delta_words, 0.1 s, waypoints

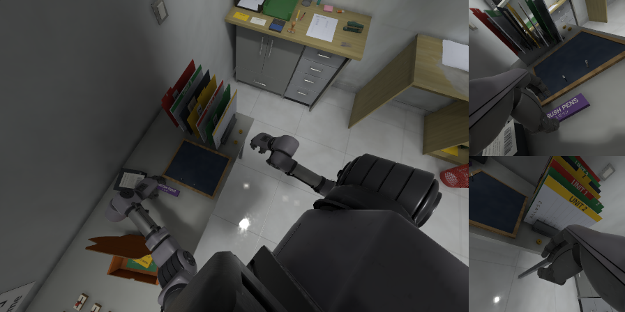R 120 762 290, 0 100 0, -73 0 69, 20, tips 15 29 124, 22 65 125, 5 64 125, -12 65 122, -32 66 110. L -382 813 91, 1 100 1, -34 2 -94, 49, tips 15 -15 124, 23 -79 126, 5 -79 126, -14 -79 122, -35 -80 109. Base. Camera 901, 0 95 32, 100 0 0

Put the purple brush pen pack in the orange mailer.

R right 0 tipaway 0 close 1m500500500r500500500l500500500 L right 4 down 22 away 5 cw 1 open 1t500501500i500501500m500500499r500500500l500500500 B500500500
